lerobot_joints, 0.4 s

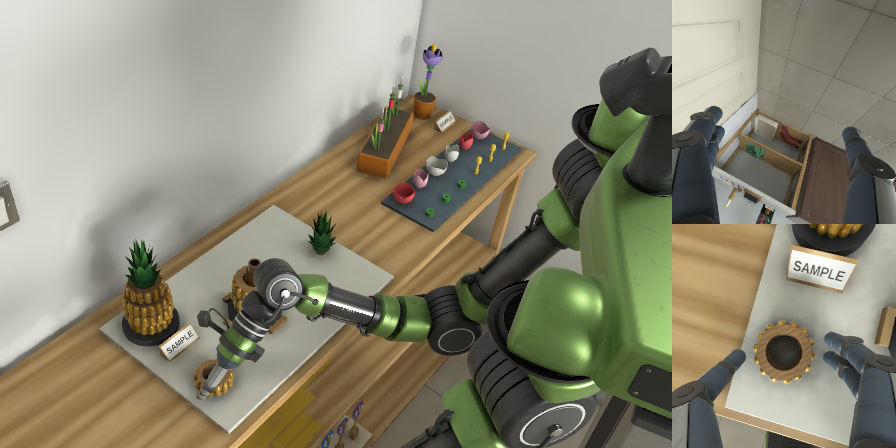R joints -32 24 92 -153 78 -71, 599 136 845, 42 5 -91, 13 -99 0, 86, tips 0 -52 145, 12 52 147, -12 51 147. L joints 41 37 78 -30 -115 -47, 532 686 871, 33 34 -88, -94 6 -33, 126, tips 0 75 145, 12 -74 147, -12 -74 147. Torso joints 518. Camera 109 805 1953, 29 -69 -67, -90 -44 7
{"right_j1.pos": -32.3, "right_j2.pos": 24.1, "right_j3.pos": 91.9, "right_j4.pos": -152.7, "right_j5.pos": 78.4, "right_j6.pos": -71.0, "right_grip.pos": 68, "right_thumb_x.pos": 0.0, "right_thumb_y.pos": -51.6, "right_thumb_z.pos": 145.3, "right_index_x.pos": 11.5, "right_index_y.pos": 51.7, "right_index_z.pos": 146.7, "right_middle_x.pos": -11.5, "right_middle_y.pos": 51.4, "right_middle_z.pos": 146.5, "left_j1.pos": 40.9, "left_j2.pos": 37.2, "left_j3.pos": 77.7, "left_j4.pos": -30.4, "left_j5.pos": -115.4, "left_j6.pos": -47.0, "left_grip.pos": 100, "left_thumb_x.pos": 0.0, "left_thumb_y.pos": 75.2, "left_thumb_z.pos": 145.4, "left_index_x.pos": 11.5, "left_index_y.pos": -74.1, "left_index_z.pos": 146.5, "left_middle_x.pos": -11.5, "left_middle_y.pos": -74.1, "left_middle_z.pos": 146.5, "t1.pos": 517.8}

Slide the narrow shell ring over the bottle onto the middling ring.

{"right_j1.pos": -32.3, "right_j2.pos": 23.4, "right_j3.pos": 90.8, "right_j4.pos": -152.5, "right_j5.pos": 76.8, "right_j6.pos": -71.9, "right_grip.pos": 56, "right_thumb_x.pos": 0.0, "right_thumb_y.pos": -43.9, "right_thumb_z.pos": 145.3, "right_index_x.pos": 11.5, "right_index_y.pos": 44.0, "right_index_z.pos": 146.7, "right_middle_x.pos": -11.5, "right_middle_y.pos": 43.9, "right_middle_z.pos": 146.4, "left_j1.pos": 40.9, "left_j2.pos": 37.2, "left_j3.pos": 77.7, "left_j4.pos": -30.4, "left_j5.pos": -115.4, "left_j6.pos": -47.0, "left_grip.pos": 100, "left_thumb_x.pos": 0.0, "left_thumb_y.pos": 75.2, "left_thumb_z.pos": 145.4, "left_index_x.pos": 11.5, "left_index_y.pos": -74.1, "left_index_z.pos": 146.5, "left_middle_x.pos": -11.5, "left_middle_y.pos": -74.1, "left_middle_z.pos": 146.5, "t1.pos": 517.8}
